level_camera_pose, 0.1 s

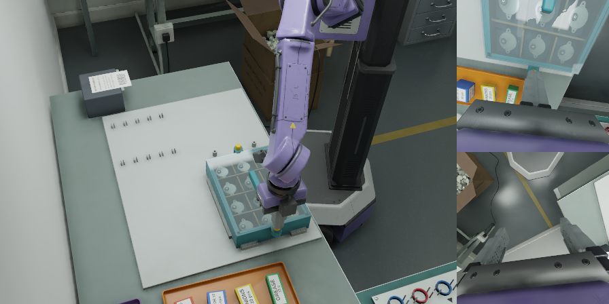R 45 762 1482, 0 100 0, -5 0 -100, 94. L 121 939 666, 0 100 0, 95 0 32, 0. Base. Camera 1036, 1 73 68, 100 -1 0
R511691620500600500495500400094 L530735417500600500595500532000 B500500500

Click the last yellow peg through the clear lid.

R511691621 L530737417
